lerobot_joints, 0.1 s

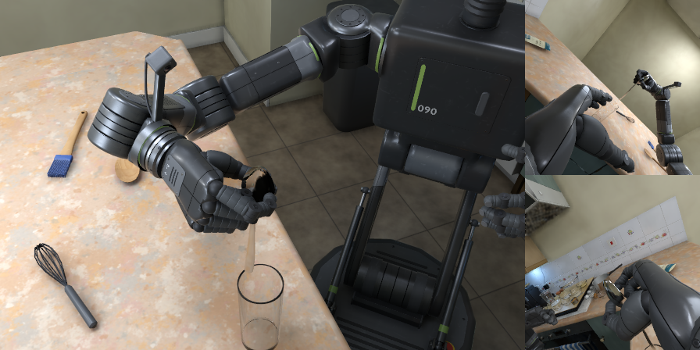R joints 81 37 -35 66 123 -72 17, 572 -155 319, -33 89 -32, 88 41 25, 3, tips 18 33 107, 19 56 106, 6 46 63, -10 43 56, -22 42 51. L joints 43 44 -7 136 -99 59 -90, 379 84 274, -9 -99 -14, -100 9 -2, 96, tips 15 12 123, 21 -106 124, 4 -106 125, -13 -107 122, -28 -104 102. Torso joints 252. Camera 958 -12 773, -65 -28 -71, -40 92 1
{"right_j1.pos": 81.4, "right_j2.pos": 36.8, "right_j3.pos": -34.6, "right_j4.pos": 65.6, "right_j5.pos": 123.3, "right_j6.pos": -72.0, "right_j7.pos": 17.4, "right_grip.pos": 3, "right_thumb_x.pos": 18.0, "right_thumb_y.pos": 33.4, "right_thumb_z.pos": 106.7, "right_index_x.pos": 18.8, "right_index_y.pos": 56.1, "right_index_z.pos": 105.9, "right_middle_x.pos": 6.1, "right_middle_y.pos": 45.7, "right_middle_z.pos": 63.4, "right_ring_x.pos": -10.5, "right_ring_y.pos": 42.7, "right_ring_z.pos": 55.9, "right_little_x.pos": -22.0, "right_little_y.pos": 41.7, "right_little_z.pos": 50.7, "left_j1.pos": 43.4, "left_j2.pos": 44.0, "left_j3.pos": -7.2, "left_j4.pos": 136.0, "left_j5.pos": -98.8, "left_j6.pos": 58.5, "left_j7.pos": -89.7, "left_grip.pos": 100, "left_thumb_x.pos": 15.0, "left_thumb_y.pos": 11.9, "left_thumb_z.pos": 123.1, "left_index_x.pos": 21.1, "left_index_y.pos": -105.6, "left_index_z.pos": 124.2, "left_middle_x.pos": 4.0, "left_middle_y.pos": -106.2, "left_middle_z.pos": 125.3, "left_ring_x.pos": -12.6, "left_ring_y.pos": -106.9, "left_ring_z.pos": 121.5, "left_little_x.pos": -28.2, "left_little_y.pos": -104.4, "left_little_z.pos": 102.2, "t1.pos": 252.1}

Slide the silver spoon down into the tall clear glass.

{"right_j1.pos": 80.5, "right_j2.pos": 36.4, "right_j3.pos": -35.9, "right_j4.pos": 64.9, "right_j5.pos": 125.3, "right_j6.pos": -68.0, "right_j7.pos": 18.4, "right_grip.pos": 0, "right_thumb_x.pos": 17.0, "right_thumb_y.pos": 39.9, "right_thumb_z.pos": 101.7, "right_index_x.pos": 19.8, "right_index_y.pos": 52.6, "right_index_z.pos": 104.9, "right_middle_x.pos": 6.1, "right_middle_y.pos": 44.5, "right_middle_z.pos": 62.5, "right_ring_x.pos": -10.7, "right_ring_y.pos": 42.5, "right_ring_z.pos": 55.9, "right_little_x.pos": -21.2, "right_little_y.pos": 40.9, "right_little_z.pos": 51.3, "left_j1.pos": 43.3, "left_j2.pos": 44.0, "left_j3.pos": -7.2, "left_j4.pos": 136.1, "left_j5.pos": -98.8, "left_j6.pos": 58.5, "left_j7.pos": -89.7, "left_grip.pos": 100, "left_thumb_x.pos": 15.0, "left_thumb_y.pos": 11.9, "left_thumb_z.pos": 123.1, "left_index_x.pos": 21.1, "left_index_y.pos": -105.6, "left_index_z.pos": 124.2, "left_middle_x.pos": 4.0, "left_middle_y.pos": -106.2, "left_middle_z.pos": 125.3, "left_ring_x.pos": -12.6, "left_ring_y.pos": -106.9, "left_ring_z.pos": 121.5, "left_little_x.pos": -28.2, "left_little_y.pos": -104.4, "left_little_z.pos": 102.2, "t1.pos": 252.3}
